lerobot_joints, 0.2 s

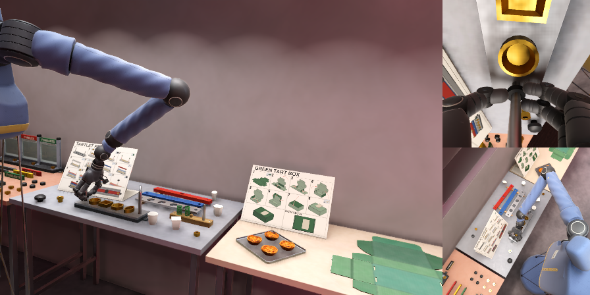R joints 71 57 -121 121 -29 -19 -35, 487 -195 846, 6 40 -91, -99 16 0, 21, tips 0 -24 159, 15 20 160, -15 18 159. Torso joints 929. Base. Camera -900 -1172 1419, 96 20 -17, 22 -97 7
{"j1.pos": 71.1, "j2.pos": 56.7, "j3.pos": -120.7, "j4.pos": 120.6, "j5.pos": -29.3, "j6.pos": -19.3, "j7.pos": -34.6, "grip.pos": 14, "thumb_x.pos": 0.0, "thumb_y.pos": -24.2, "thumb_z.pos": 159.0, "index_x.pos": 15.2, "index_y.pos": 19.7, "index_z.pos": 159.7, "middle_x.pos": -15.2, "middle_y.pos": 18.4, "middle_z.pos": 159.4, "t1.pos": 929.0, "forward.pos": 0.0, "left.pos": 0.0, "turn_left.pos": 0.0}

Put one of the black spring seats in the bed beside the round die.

{"j1.pos": 70.2, "j2.pos": 56.4, "j3.pos": -120.7, "j4.pos": 119.7, "j5.pos": -28.4, "j6.pos": -19.1, "j7.pos": -35.5, "grip.pos": 4, "thumb_x.pos": 0.0, "thumb_y.pos": -22.2, "thumb_z.pos": 158.0, "index_x.pos": 15.2, "index_y.pos": 16.8, "index_z.pos": 158.6, "middle_x.pos": -15.2, "middle_y.pos": 17.2, "middle_z.pos": 158.7, "t1.pos": 928.9, "forward.pos": 0.0, "left.pos": 0.0, "turn_left.pos": 0.0}
